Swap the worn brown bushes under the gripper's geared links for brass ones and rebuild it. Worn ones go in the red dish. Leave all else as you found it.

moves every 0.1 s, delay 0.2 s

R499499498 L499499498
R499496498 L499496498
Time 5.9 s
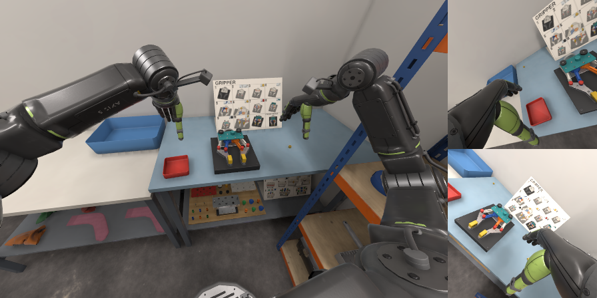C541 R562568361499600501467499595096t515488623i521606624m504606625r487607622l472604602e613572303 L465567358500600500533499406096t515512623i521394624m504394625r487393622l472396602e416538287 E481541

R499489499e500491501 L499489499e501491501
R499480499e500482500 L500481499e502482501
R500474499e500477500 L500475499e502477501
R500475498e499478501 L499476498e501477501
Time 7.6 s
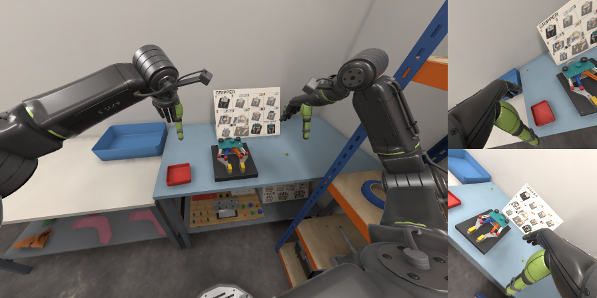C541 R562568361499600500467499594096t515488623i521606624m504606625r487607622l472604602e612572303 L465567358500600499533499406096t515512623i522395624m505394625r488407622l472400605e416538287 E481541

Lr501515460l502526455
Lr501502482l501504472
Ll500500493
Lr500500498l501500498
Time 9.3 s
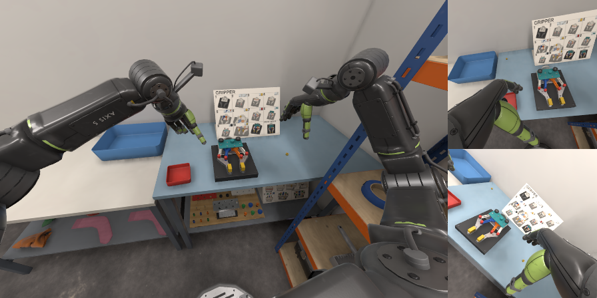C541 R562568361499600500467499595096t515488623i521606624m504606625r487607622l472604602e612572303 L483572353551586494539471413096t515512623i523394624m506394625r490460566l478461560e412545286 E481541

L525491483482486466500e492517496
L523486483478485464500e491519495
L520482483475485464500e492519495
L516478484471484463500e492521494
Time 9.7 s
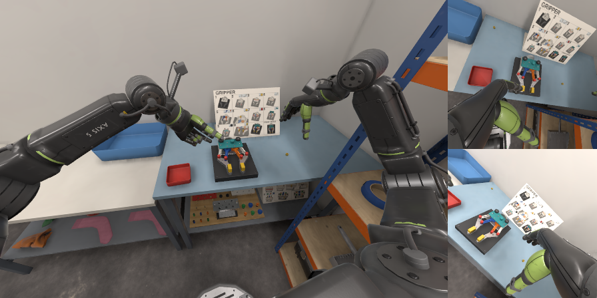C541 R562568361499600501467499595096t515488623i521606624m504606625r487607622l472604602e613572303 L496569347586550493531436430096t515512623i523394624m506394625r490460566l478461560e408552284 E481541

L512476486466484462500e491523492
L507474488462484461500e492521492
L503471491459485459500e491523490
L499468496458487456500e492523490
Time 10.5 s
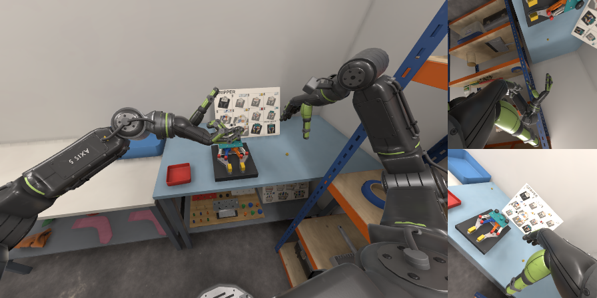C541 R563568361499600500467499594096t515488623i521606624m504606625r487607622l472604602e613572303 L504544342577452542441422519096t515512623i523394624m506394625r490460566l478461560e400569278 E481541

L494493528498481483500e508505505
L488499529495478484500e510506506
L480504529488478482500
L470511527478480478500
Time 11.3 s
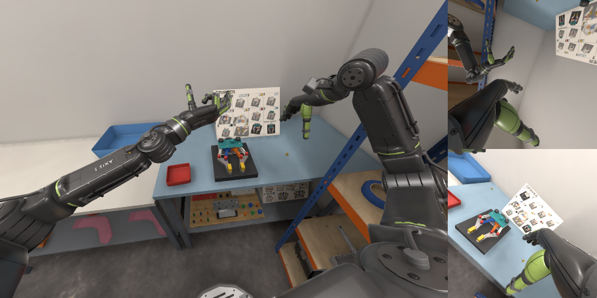C541 R562568361499600500467499594096t515488623i521606624m504606625r487607622l472604602e612572303 L488543367502454589402481492096t515512623i523394624m506394625r490460566l478461560e404574279 E481541

L477539497465491473500
L483540489465492476500
L487541483466493479500
L491540478466493481500e497508494
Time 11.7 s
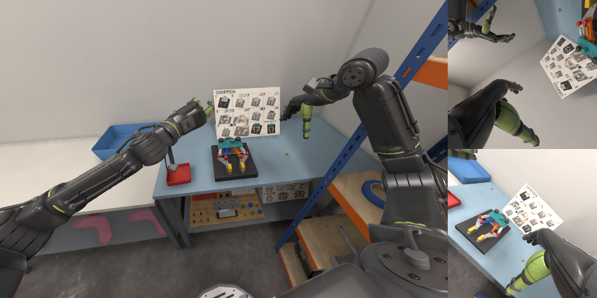C541 R563568361499600500467499594096t515488623i521606624m504606625r487607622l472604602e612572303 L474564369478518596405519475096t515512623i523394624m506394625r490460566l478461560e402578276 E481541

L495537473468494483500
L498534469469495485500
L499530467471496487500
L500526465473497489500e498506495
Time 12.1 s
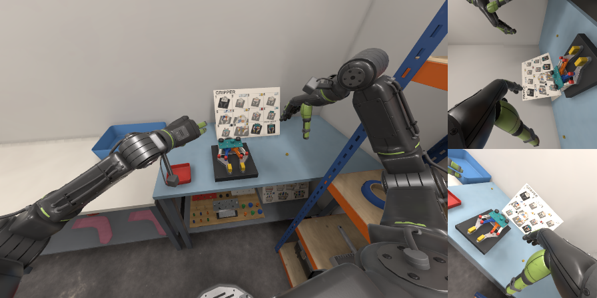C541 R563568361499600500467499594096t515488623i521606624m504606625r487607622l472604602e613572303 L471581360481562576414527457096t515512623i523394624m506394625r490460566l478461560e401581274 E481541

L501522465474498491500e499506496
L502518465476498493500e500504498
L501514467479499495500e500503498
L500510469481500496500
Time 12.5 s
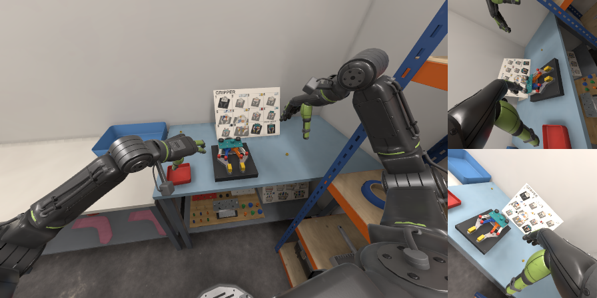C541 R563568361499600500467499594096t515488623i521606624m504606625r487607622l472604602e613572303 L472596342492592539421518441096t515512623i523394624m506394625r490460566l478461560e399584271 E481541

L500507472483500496500
L500506475486500497500
L500504479489500498500
L500503483491500499500
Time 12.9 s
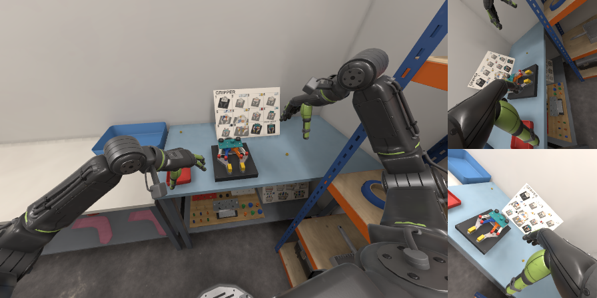C541 R563568361499600500467499594096t515488623i521606624m504606625r487607622l472604602e613572303 L473600330498599516422508437096t515512623i523394624m506394625r490460566l478461560e398585269 E481541

L500501487493500499500
L499500491495501500500
hold
hold
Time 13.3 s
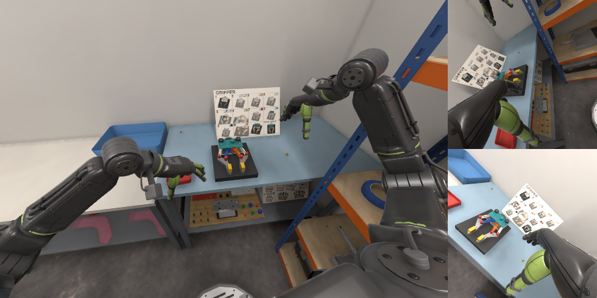C541 R563568361499600500467499594096t515488623i521606624m504606625r487607622l472604602e613572303 L473602322500600502423501437096t515512623i523394624m506394625r490460566l478461560e398585269 E481541

hold
L500499498
hold
R499500498
R497504499500499499500
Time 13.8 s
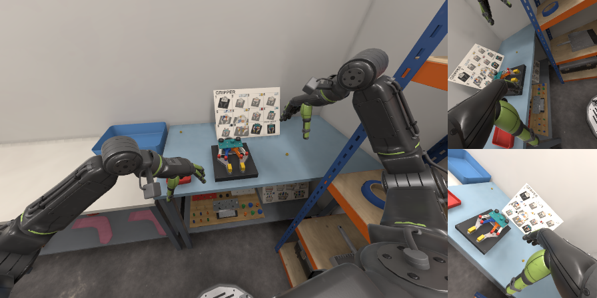C541 R563568361499600500467499594096t515488623i521606624m504606625r487607622l472604602e613572303 L473602321499600500422499437096t515512623i523394624m506394625r490460566l478461560e398585269 E481541

R496509499499498498500
R494515500499497497500e496510501
R492521500499496497500e494514501 L499499499
R490527499498495496500e494517500
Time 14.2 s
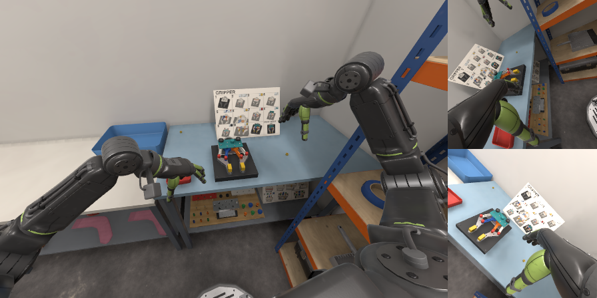C541 R562571361501600500466501594096t515488623i521606624m504606625r487607622l472604602e612573303 L473602321499600500422499437096t515512623i523394624m506394625r490460566l478461560e398585269 E481541

R489532498498494495500e494519498
R488537496497492495500e493522497
R488542493497492495500e492525494
R487546490497491494500e492528491
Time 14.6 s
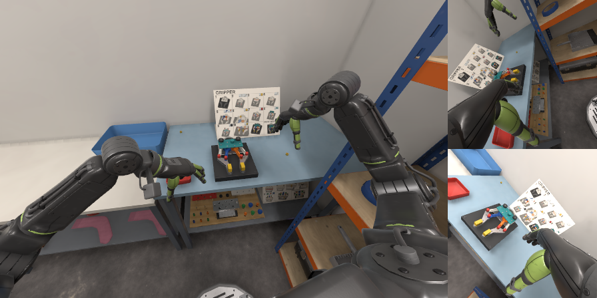C541 R558582362507600497459505591096t515488623i521606624m504606625r487607622l472604602e610580302 L473602321499600499422499437096t515512623i523394624m506394625r490460566l478461560e398585269 E481541

R487549487497491494500e491529488
R487553482496490494500e491532484 Le502504500
R487555478496489495500e491533480
R488557473495489495500e491534475
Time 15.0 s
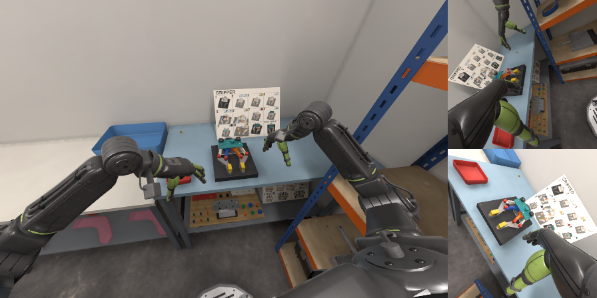C541 R553603358516599494448514585096t515488623i521606624m504606625r487607622l472604602e607592298 L473602321499600500422499437096t515512623i523394624m506394625r490460566l478461560e398585269 E481541

R489556467495489495500e491533470
R490555462495490496500e491531464
R492553458495490496500e492529459
R495550454496490496500e492526455
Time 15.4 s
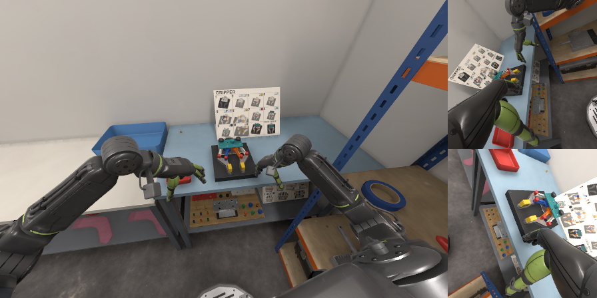C541 R549628347525596490437524574096t515488623i521606624m504606625r487607622l472604602e603606288 L473602321499600500422499437096t515512623i523394624m506394625r490460566l478461560e398586269 E481541

R496547450495490497500e493522451
R498542447495491497500e493517448
R500538445495492496500e493512445
R503533443495493496500e493507444
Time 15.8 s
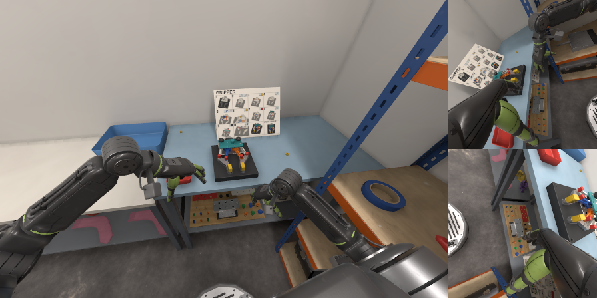C541 R547651327531594487428532561096t515488623i521606624m504606625r487607622l472604602e600618268 L473602321499600499422499437096t515512623i523394624m506394625r490460566l478461560e398586269 E481541

R505528442495493497500e493501443
R506522444495494496500e492496444
R508518444495494496500e491491446
R510514446495495495500e492487448
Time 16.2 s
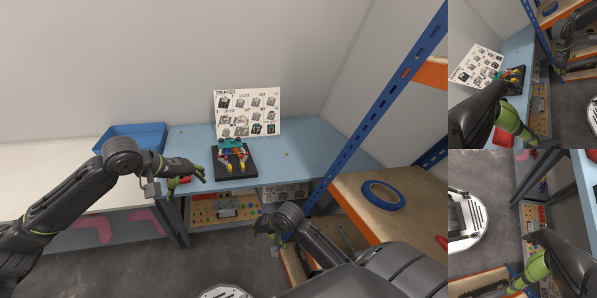C541 R549667300539591484423541549096t515488623i521606624m504606625r487607622l472604602e596620237 L473602321499600500422499437096t515512623i523394624m506394625r490460566l478461560e398586269 E481541

R511509449495496495500e492484452
R511505451495496495500e491480455
R512502455496496495500e491478458
R512500460496496495500e492478464
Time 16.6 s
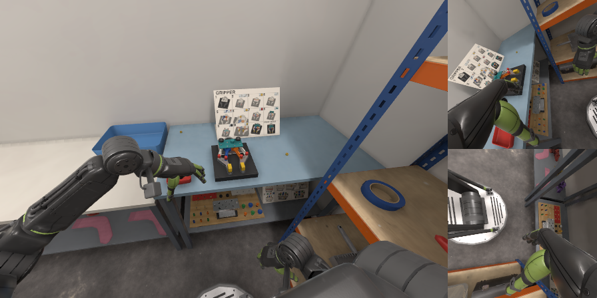C541 R553672280545587481423549541096t515488623i521606624m504606625r487607622l472604602e593615220 L473602322499600500422499437096t515512623i523394624m506394625r490460566l478461560e398586270 E481541

R512498463496497495500e492478468
R511496467496497495500e492478472
R510495471496497496500e492480476
R509495476497498496500e493482481
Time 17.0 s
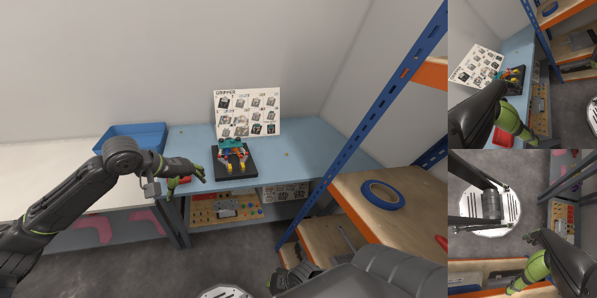C541 R559673262553582478425557534096t515488623i521606624m504606625r487607622l472604602e590605204 L473602322499600500422499437096t515512623i523394624m506394625r490460566l478461560e398586270 E481541

R508495480497499496500e494485485
R506496485498499497500e495488489
R504497490498499498500e496492492
R503498494e498495495
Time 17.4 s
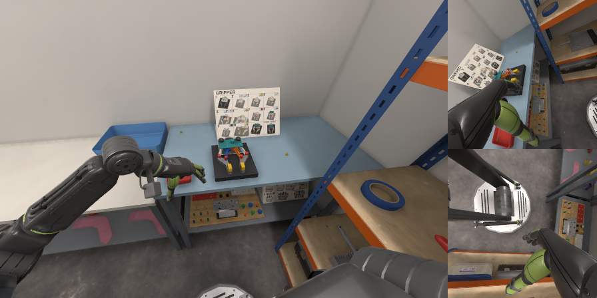C541 R563671250559577476428564528096t515488623i521606624m504606625r487607622l472604602e586596194 L473602322499600500422499437096t515512623i523394624m506394625r490460566l478461560e398586270 E481541

hold
R500499499
hold
hold
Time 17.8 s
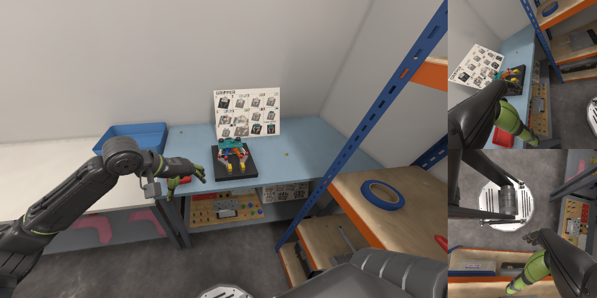C541 R564670248560576475429565527096t515488623i521606624m504606625r487607622l472604602e586595193 L473602322499600500422499437096t515512623i523394624m506394625r490460566l478461560e398586270 E481541

hold
B504498494
B513494482
B525489468
B535484455
B543479444
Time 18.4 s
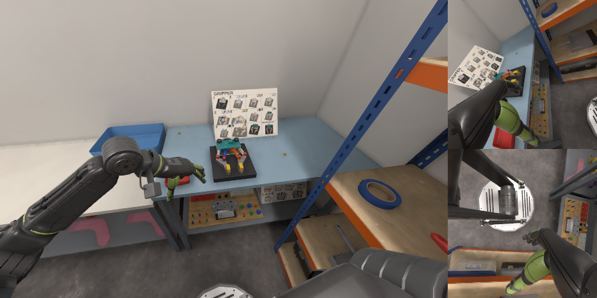C540 R564670249560576476429565527096t515488623i521606624m504606625r487607622l472604602e586595195 L473602322500600500422500437096t515512623i523394624m506394625r490460566l478461560e399586272 E481541

B549475435
L502500501500500500500 B553473430
L502499498 B555472426
L501499499 B554473427
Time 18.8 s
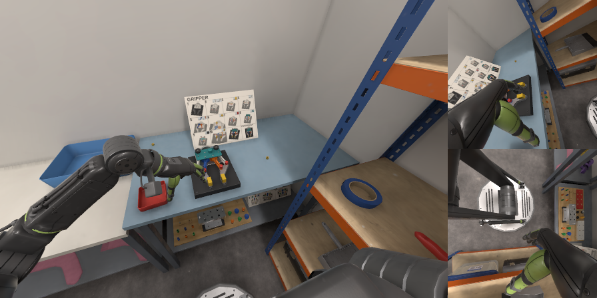C541 R565670248560576475429565527096t515488623i521606624m504606625r487607622l472604602e586595194 L473602322500600500422500437096t515512623i523394624m506394625r490460566l478461560e401586276 E481541

B550475432
B545477439
B539481449
B530486460
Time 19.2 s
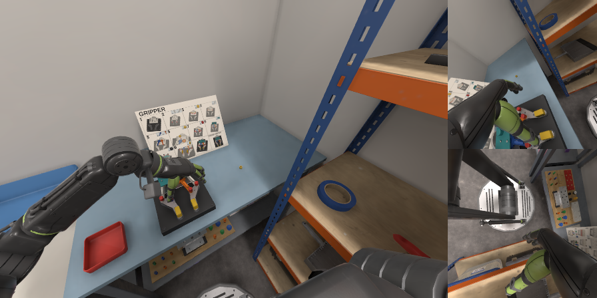C541 R565670247560576475429565527096t515488623i521606624m504606625r487607622l472604602e586594192 L473602321500600500422500437096t515512623i523394624m506394625r490460566l478461560e399586269 E481541

B519491474
B508496489
hold
hold
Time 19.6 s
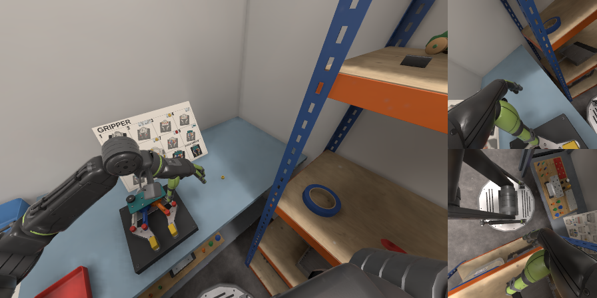C541 R564670246560576475429565527096t515488623i521606624m504606625r487607622l472604602e586594190 L473602321500600499422499437096t515512623i523394624m506394625r490460566l478461560e398586268 E481541

hold
hold
hold
hold
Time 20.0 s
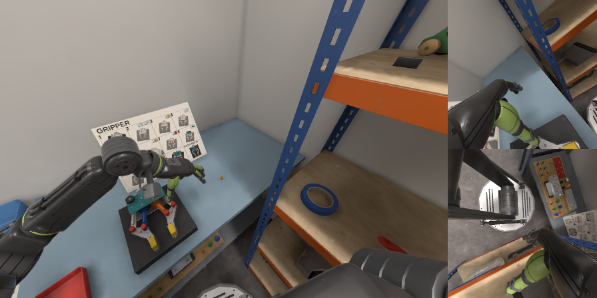C540 R564670248560576476429565527096t515488623i521606624m504606625r487607622l472604602e586595193 L473602322500600500422500437096t515512623i523394624m506394625r490460566l478461560e398586270 E481541

hold
hold
E501500
E515502
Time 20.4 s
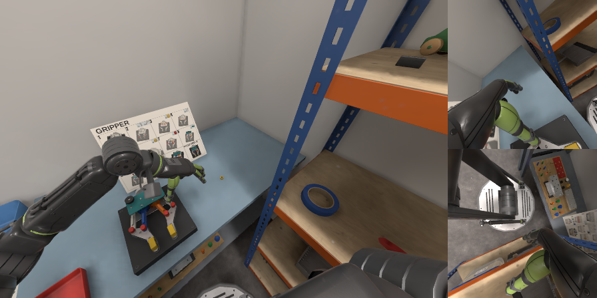C541 R564670248560576475429565527096t515488623i521606624m504606625r487607622l472604602e586595192 L473602322500600500422500437096t515512623i523394624m506394625r490460566l478461560e398586269 E481541

E542507
E576512
E606517
E626520
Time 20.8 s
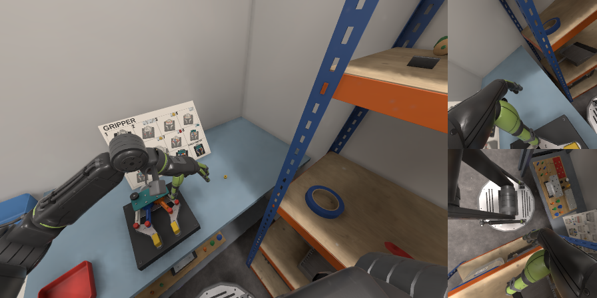C542 R566670242557576470432565534096t515488623i521606624m504606625r487607622l472604602e581594185 L482602324500600500416500445096t515512623i523394624m506394625r490460566l478461560e403586280 E487542

E632521
E622519
E597515
E562510
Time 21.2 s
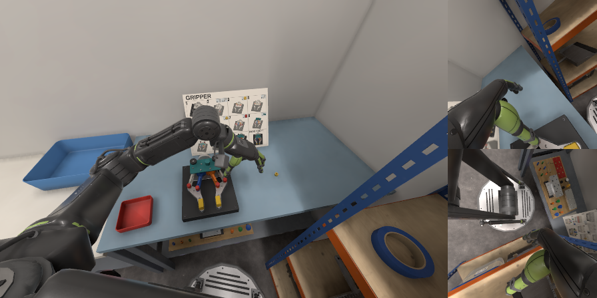C546 R563668210534576445458565564096t515488623i521606624m504606625r487607622l472604602e547593153 L532600323500600500400500495096t515512623i523394624m506394625r490460566l478461560e441584325 E517547

hold
hold
hold
hold
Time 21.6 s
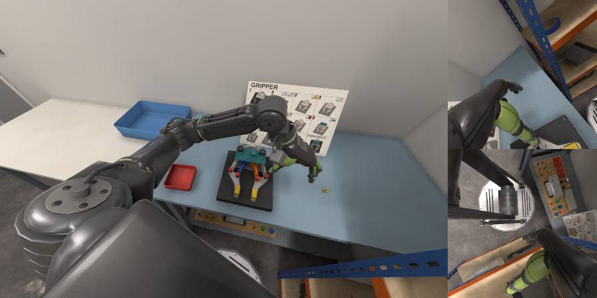C549 R555667196518576438477565572096t515488623i521606624m504606625r487607622l472604602e525592145 L555600313500600500402500522096t515512623i523394624m506394625r490460566l478461560e468583339 E532549

hold
hold
L496503503500503500500t500497501i500504501m500504500
L491508507500508500500t500488501i500515501m500512500
L486513511500512500500m500512500
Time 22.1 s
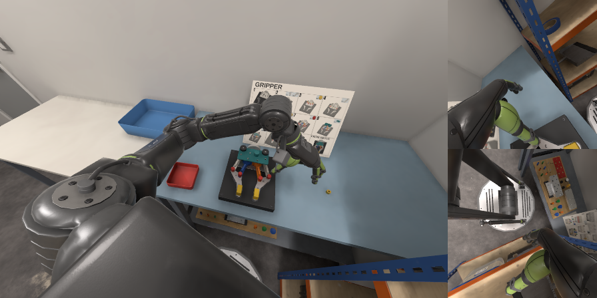C549 R554667195517576437478565573096t515488623i521606624m504606625r487607622l472604602e524592144 L556600313500600500403500524096t515512623i523395624m506394625r490460566l478461560e469583339 E533549

L481517514500516500500t500488500i500511500m500512500
L477520517500520499500t500489500i501511500m500512500
L475522519500522500500t500487500i500512500m500512500
L478522517500520500500t500487500i500511500m500512500
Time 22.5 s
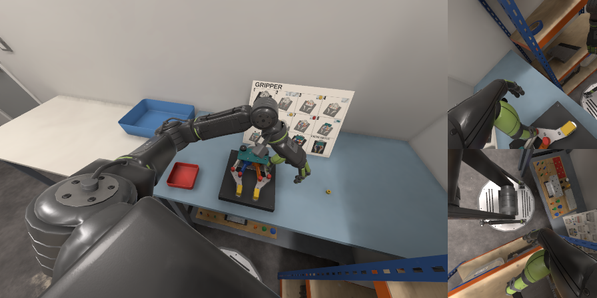C549 R554667195517576437478565573096t515488623i521606624m504606625r487607622l472604602e524592144 L549606318500600500410500543072t515497624i523411626m506409625r490460566l478461560e462585339 E533549

L483520513500516500500t500489500i500512500m500512500
L488517509500511500500t500490500i500512500m500512500
L492513506500507500500t500491500i500506500m500505500
L496508503t500496500i500503500m500505500
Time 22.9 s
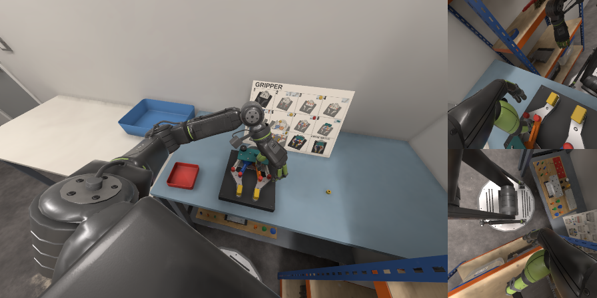C549 R554667195517576437478565573096t515488623i521606624m504606625r487607622l472604602e524592144 L540615324501600500425501566041t515482624i524428626m506426625r490460566l478461560e454587338 E533549

L499504501500501501500t500497500i500501500m500504500
L500501500t500497499i500503499m500502499
Lt501486497i499508498m500506498r500500498l501500498
Lt500496499i500502499m500502499r500500499l501500499
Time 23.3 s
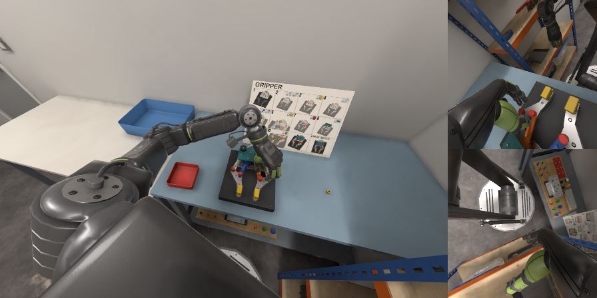C549 R554667195517576437478565573096t515488623i521606624m504606625r487607622l472604602e524592144 L539619325500600499428501569028t515476624i524433626m506433625r490460566l478461560e453589337 E533549

Lt501491498i500504499m500506499r500500498l500500498
Lt499506501i501495501m500497501r500500501l500500501
hold
Lt499506502i500496501m500496501
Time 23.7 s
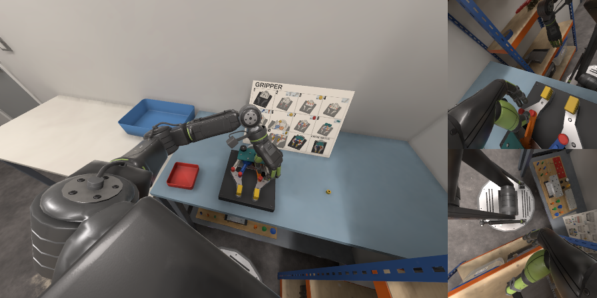C549 R554667195517576437478565573096t515488623i521606624m504606625r487607622l472604602e524592144 L539619325500600499428500569015t516467623i524437624m506437624r490460565l478461559e453589337 E533549

hold
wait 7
L500504501
L499509501
L498512501
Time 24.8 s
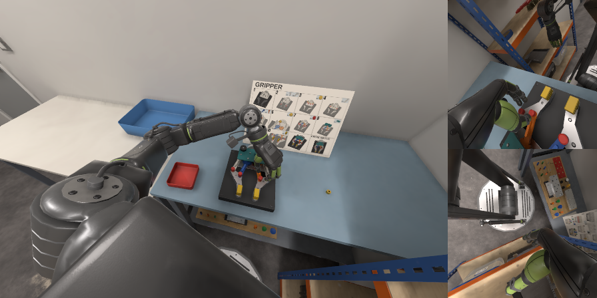C549 R554667195517576437478565573096t515488623i521606624m504606625r487607622l472604602e524592144 L539619325500600499428500569025t515473625i524433625m506433625r490460566l479461560e453589337 E533549

L499512502
L500510501
L500508500
L500506500
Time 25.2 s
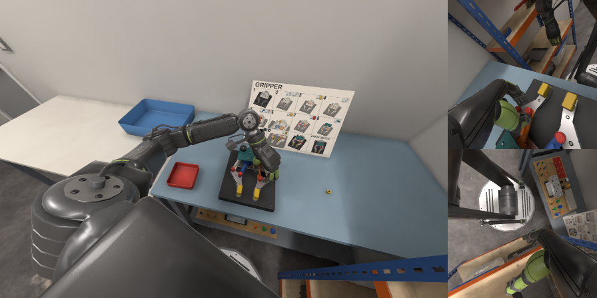C549 R554667195517576437478565573096t515488623i521606624m504606625r487607622l472604602e524592144 L538624326500600499428500569025t515473625i524433625m506433625r490460566l479461560e452591336 E533549

L500505500t500494500i500504500m500504500
hold
Lt500494500i500505500m500504500
Lt500495500i500505500m500504500
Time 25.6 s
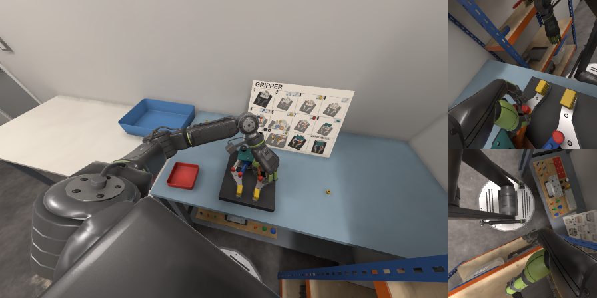C549 R554667195517576437478565573096t515488623i521606624m504606625r487607622l472604602e524592144 L538626326500600499428500569022t515472625i524434625m506434625r490460566l479461560e452592335 E533549

Lt500495500i500505500m500504500
Lt500500499i500505500m500504500
Lt500500499i500505500m500505500
Lt501492498i499503499m500502499
